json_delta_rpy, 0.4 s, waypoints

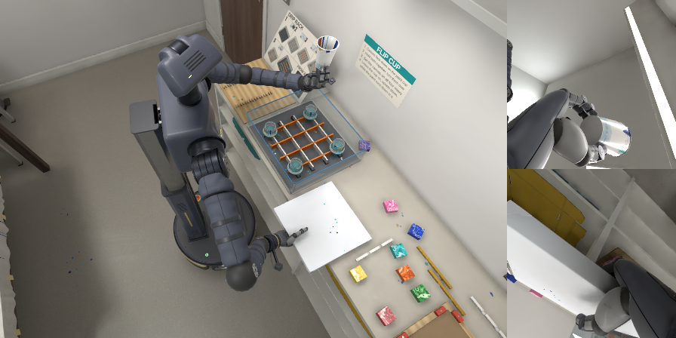R 397 -371 16, 96 22 16, 16 3 -99, 47, tips 15 12 124, 21 75 125, 4 75 125, -12 75 122, -28 78 109. L 540 73 505, 0 1 100, 18 98 -1, 44, tips 15 -13 124, 24 -72 125, 6 -72 125, -10 -42 56, -22 -42 51. Base. Camera 89 -720 1274, 12 48 -87, 97 -24 0

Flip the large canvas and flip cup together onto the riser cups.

{"right": {"position": {"x": 0.7, "y": 0.2, "z": 0.3}, "rotation": {"roll": 0.1, "pitch": -0.2, "yaw": 0.0}, "grip": 0.42, "thumb": {"thumb_x": 0.1, "thumb_y": 0.0, "thumb_z": 0.0}, "index": {"index_x": 0.0, "index_y": -8.2, "index_z": 0.0}, "middle": {"middle_x": 0.0, "middle_y": -8.2, "middle_z": 0.0}, "ring": {"ring_x": -0.5, "ring_y": -8.7, "ring_z": 0.0}, "little": {"little_x": 0.4, "little_y": -7.5, "little_z": 0.0}}, "left": {"position": {"x": 0.4, "y": 0.1, "z": 0.1}, "grip": 0.31, "thumb": {"thumb_x": 0.0, "thumb_y": -10.0, "thumb_z": -1.0}, "index": {"index_x": -1.1, "index_y": 3.9, "index_z": -0.5}, "middle": {"middle_x": 0.7, "middle_y": 4.7, "middle_z": -0.8}, "ring": {"ring_x": -0.5, "ring_y": 0.5, "ring_z": 0.6}, "little": {"little_x": 0.5, "little_y": 0.4, "little_z": 0.2}}, "base": {"forward": 0.3, "left": 0.0, "turn_left": 0.0}}
